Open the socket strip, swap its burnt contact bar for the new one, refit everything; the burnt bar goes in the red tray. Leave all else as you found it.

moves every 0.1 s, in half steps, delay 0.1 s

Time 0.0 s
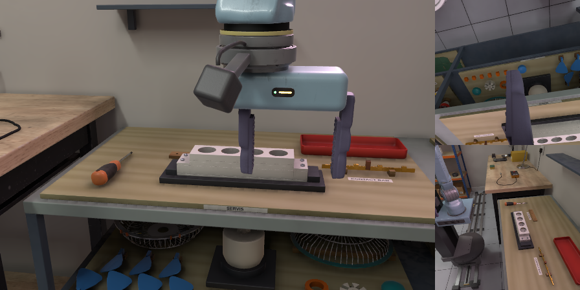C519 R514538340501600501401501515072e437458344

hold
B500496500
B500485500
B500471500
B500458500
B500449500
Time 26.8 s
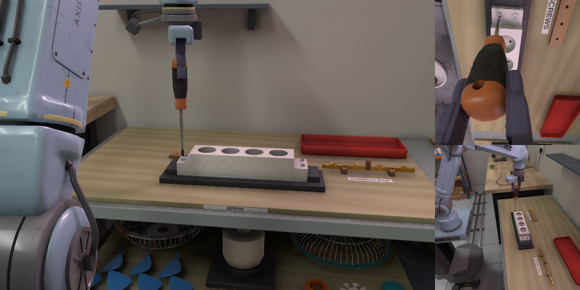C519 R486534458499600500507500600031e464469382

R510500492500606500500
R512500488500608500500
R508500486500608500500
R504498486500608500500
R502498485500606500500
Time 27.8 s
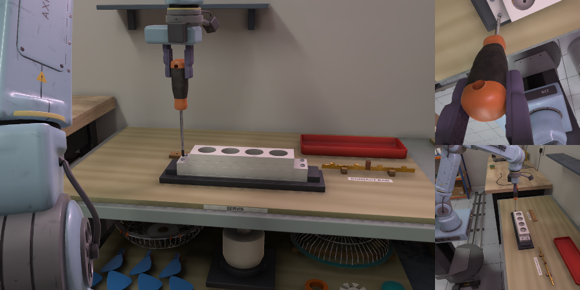C519 R487534452500600501586501449031e452468380

R501512498
R499508502500502500500
hold
hold
R504504505500454500500
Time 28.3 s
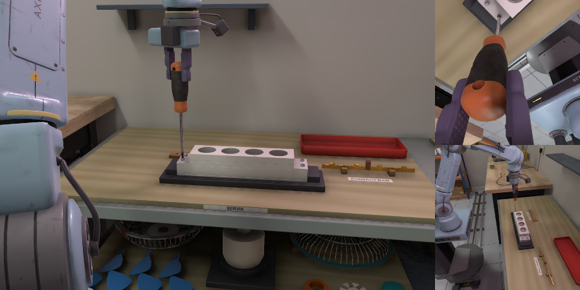C519 R487535451500600501578501437031e451468380

R508504510500408500500
R508504514499392502500
R505504515499392502500
R502504515500392500500
R498504515500390500500
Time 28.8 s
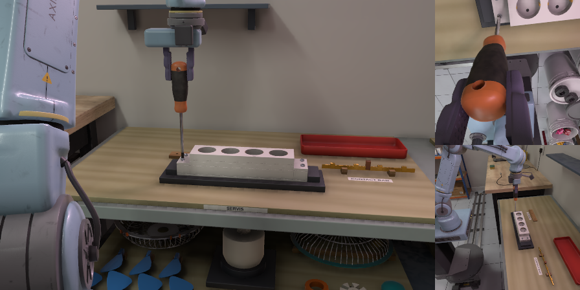C519 R489535454499600501600501505031e457468381

R495504516500390500500
R494504515500390500500
R490504513500390500500
R489504510500390500500
R486504508500388500500
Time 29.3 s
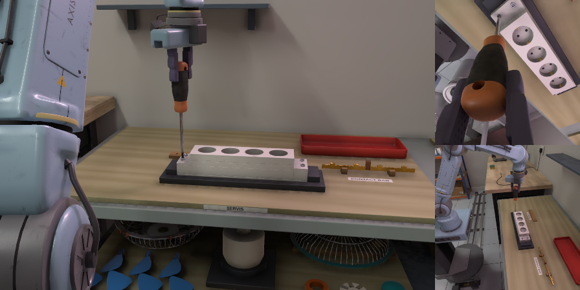C519 R487535457499600500538501593031e463469382

R486504504500386500500
R486504501502386501500
R485504498502384501500
R486504496500384500500
R488504493500386500500
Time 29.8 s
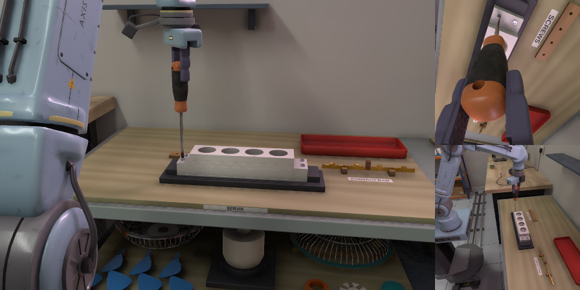C519 R483535458500600499437501578031e467469380

R490504489502390501500
R494504487502388501500
R495504488502390501500
R498504487502394501500
R501504487502394501500
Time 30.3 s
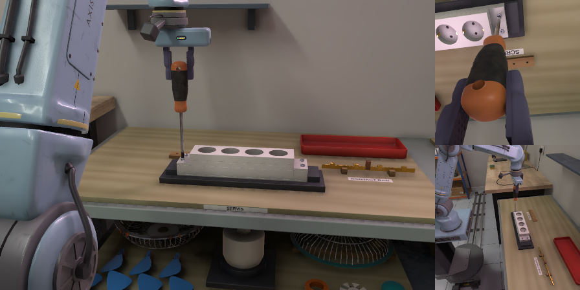C519 R481535454501600499401501486031e471467376

R503504488502394501500
R506504490500396500500
R509504489502394501500
R512504491501396503500
R513504494501398503500
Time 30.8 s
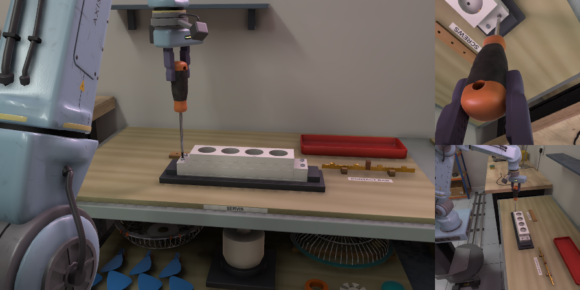C519 R482535451501600501456501410031e475465372

R512504495500398500500
R513504498500398500500
R513504501500402500500
R514504504499400502500
R513504505501400503500
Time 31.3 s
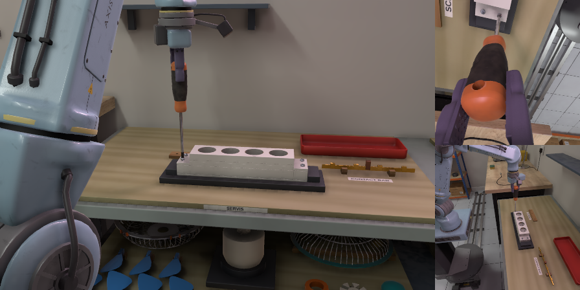C519 R486535450501600501546501411031e480466371

R509498505500430500500
R503490502500470500500
R498488499500522500500
R493492496500570500500
R486498496500592500500
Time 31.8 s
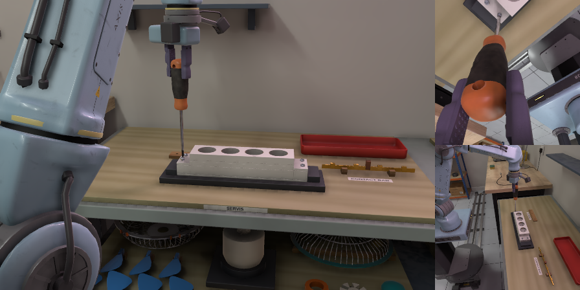C519 R487533451500600501566501425031e481466371

R486500496500596500500
R487498499500600500500
R487498502501600498500
R486500504501596498500
R487500506500598500500
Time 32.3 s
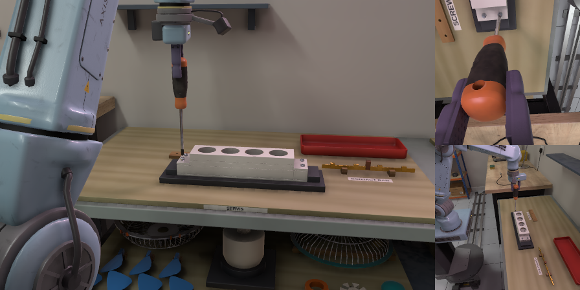C519 R483533450501600501480501402031e475465371

R489500510500600500500
R493502512498602499500
R495500513498604499500
R496500514500604500500
R498500515500604500500
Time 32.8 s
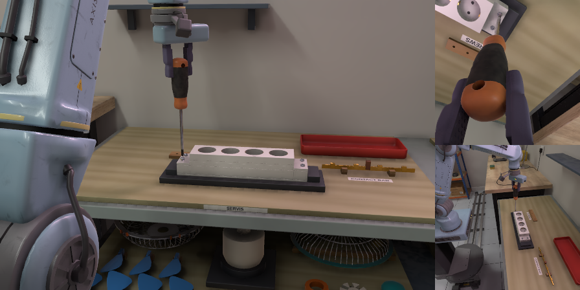C519 R481533453501600500408501461031e471466375

R502500515500606500500
R505500515498606499500e495508516
R507500511498608499500
R510500511500608500500
R511500509501608498500
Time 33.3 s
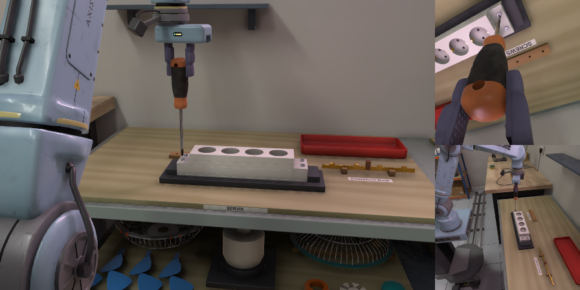C519 R482533457500600499418500557031e468468379

R513500505500608500500
R514500504500610500500
R516500500500612500500
R514500496500610500500
R515500495500608500500
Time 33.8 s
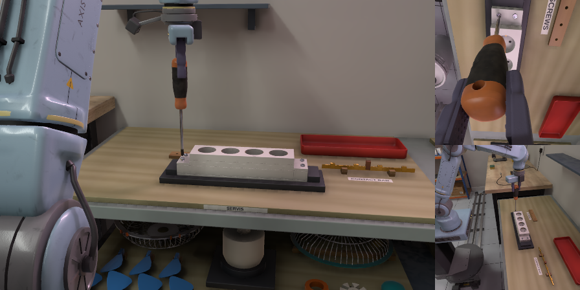C519 R486534458499600500507500600031e464469381

R512498491498606499500
R512500488498606499500
R506500485500608500500
R504500486501608498500
R502498485501608498500
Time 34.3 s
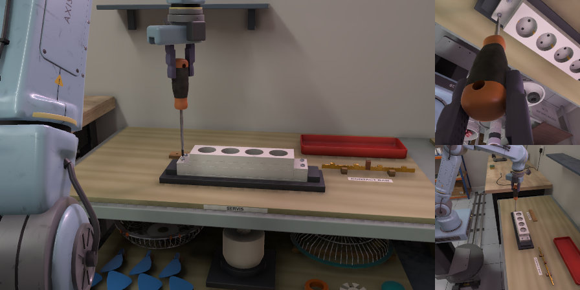C519 R489534455499600500589501546031e459468381

R499500486500606500500
R496498486500606500500
R493500489500604500500
R493502489501592498500
R495508492501554498500
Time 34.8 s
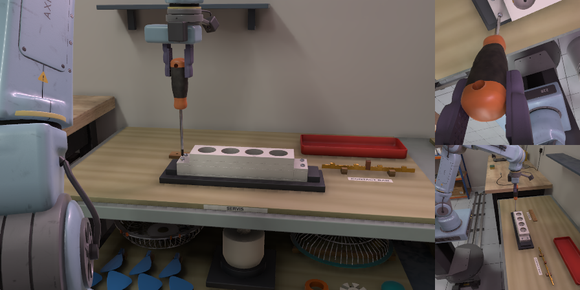C519 R488534452499600501587501450031e452468380

R498512496
R500508500500502500500
hold
hold
R503504507500454500500
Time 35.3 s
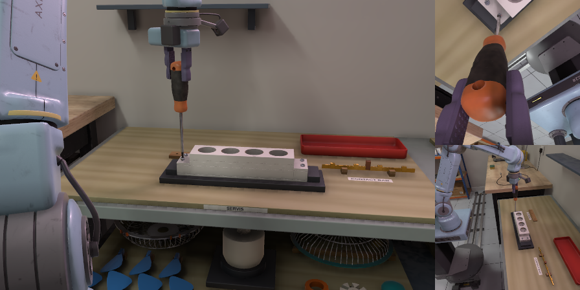C519 R487535451499600501578501437031e451468380

R507504511500410500500
R508504514499392502500
R505504515500392500500
R502504515500388500500
R500504516500390500500
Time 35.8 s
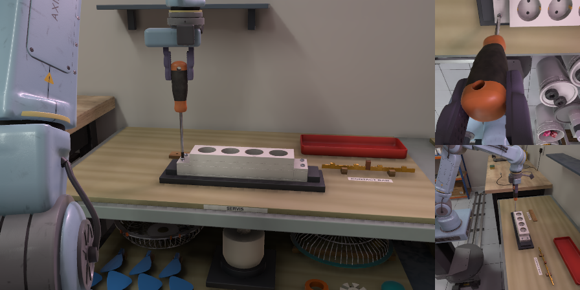C519 R489535454499600501597501526031e458468381

R495504516500390500500
R494504515500392500500
R490504513500390500500
R489504510500388500500
R486504508500386500500
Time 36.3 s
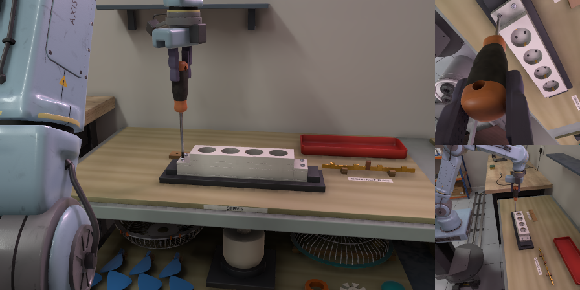C519 R487535457499600500538501593031e463469382

R486504504502386501500
R486504501502384501500
R485504498500384500500
R486504496500384500500
R488504493502386501500
